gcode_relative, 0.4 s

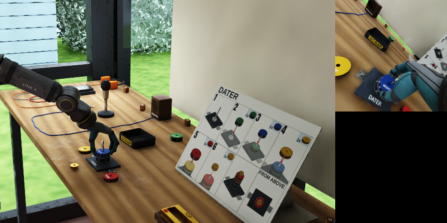R 444 -272 843, 0 0 -100, 93 -38 0, 37, tips 13 14 104, 20 63 105, 5 64 105. Base. Camera -382 -1380 1459, 67 67 -33, 71 -70 4

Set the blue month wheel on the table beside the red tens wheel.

G91 G1 X-0.2 Y-0.1 Z37.7 A0.0 B0.0 C0.0 S21.9
M100 (thumb) 0.0 0.9 -0.1
M100 (index) 0.1 -1.1 -0.1
